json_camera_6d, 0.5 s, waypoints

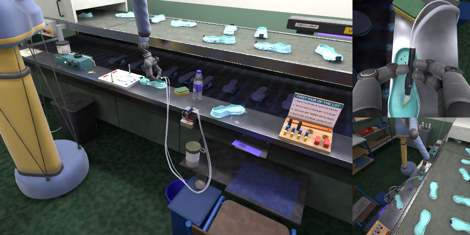R -145 -286 1792, 35 88 32, -53 46 -71, 6, tips 0 -16 158, 15 12 159, -15 12 160. Base. Camera 1562, 1 -83 -55
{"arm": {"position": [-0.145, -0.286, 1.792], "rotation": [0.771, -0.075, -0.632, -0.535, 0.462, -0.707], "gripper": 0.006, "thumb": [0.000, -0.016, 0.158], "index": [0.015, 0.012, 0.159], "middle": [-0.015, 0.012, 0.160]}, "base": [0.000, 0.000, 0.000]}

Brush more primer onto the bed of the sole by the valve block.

{"arm": {"position": [-0.104, -0.278, 1.778], "rotation": [0.772, -0.078, -0.631, -0.533, 0.462, -0.709], "gripper": 0.000, "thumb": [0.000, 0.000, 0.147], "index": [0.015, -0.003, 0.150], "middle": [-0.015, -0.001, 0.153]}, "base": [0.000, 0.000, 0.000]}
